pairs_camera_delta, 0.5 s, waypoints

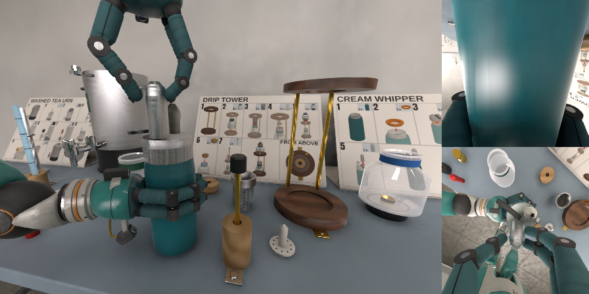R -87 -74 216, 1 97 25, 88 -13 45, 26, tips 0 -22 145, 12 23 147, -12 19 146. L -42 66 289, 95 -7 29, -30 -24 92, 32, tips 0 27 144, 12 -22 144, -12 -22 144. Base. Head 3 14. Camera 236, 0 -97 -25

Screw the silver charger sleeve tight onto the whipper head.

R: position x=+1 y=+0 z=+1 rotation rx=-0.6 ry=-61.9 rz=-16.0 grip=+7 thumb thumb_x=+0 thumb_y=-3 thumb_z=+0 index index_x=+0 index_y=+2 index_z=+0 middle middle_x=+0 middle_y=+6 middle_z=+1 | L: position x=+0 y=+0 z=+0 rotation rx=+0.0 ry=-0.2 rz=-0.1 grip=-15 thumb thumb_x=+0 thumb_y=-25 thumb_z=-10 index index_x=+0 index_y=+8 index_z=-1 middle middle_x=+0 middle_y=+9 middle_z=-1 | base forward=+0 left=+0 turn_left=+0.0
